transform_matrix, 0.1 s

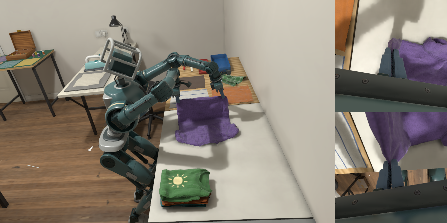R 337 52 157, 0 22 -98, 0 -98 -22, 4. L 619 55 156, 29 8 -95, 2 -100 -7, 4. Base. Camera 475 -1387 950, -13 85 -51, 99 6 -14
right matrix: 1.000 0.003 0.000 0.337 0.003 -0.977 0.215 0.052 0.001 -0.215 -0.977 0.157; gripper: 0.004
left matrix: 0.955 0.020 0.295 0.619 -0.002 -0.997 0.077 0.055 0.295 -0.074 -0.953 0.156; gripper: 0.004
base: 0.000 0.000 0.000

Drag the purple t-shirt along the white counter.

right matrix: 1.000 0.002 -0.003 0.336 0.003 -0.979 0.204 0.079 -0.002 -0.204 -0.979 0.129; gripper: 0.000
left matrix: 0.967 0.016 0.255 0.618 -0.004 -0.997 0.076 0.082 0.255 -0.075 -0.964 0.128; gripper: 0.000
